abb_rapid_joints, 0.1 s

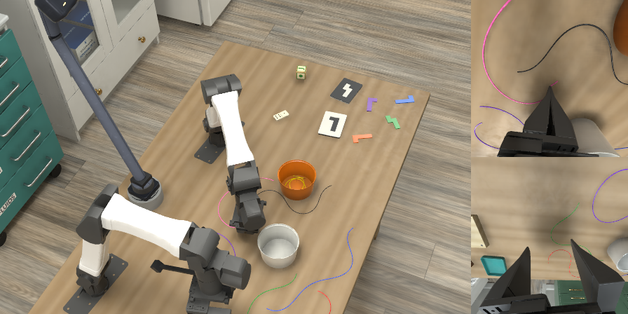R joints 11 18 81 78 90 -11, 378 -246 929, 5 1 -100, -37 93 -1, 75. L joints 43 26 99 58 92 -26, 309 96 812, -1 5 -100, 93 36 1, 0. Camera 928 -766 2318, -39 52 -76, 84 54 -7
T_ROB_R: MoveAbsJ [11.1,18.0,81.4,77.7,89.9,-10.6], vmax, fine, tool0;
T_ROB_R: g_MoveTo 75.0;
T_ROB_L: MoveAbsJ [43.5,25.8,98.5,58.1,91.5,-25.5], vmax, fine, tool0;
T_ROB_L: g_MoveTo 0.0;

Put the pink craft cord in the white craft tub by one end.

T_ROB_L: MoveAbsJ [43.5,25.8,98.5,58.6,91.5,-25.5], vmax, fine, tool0;
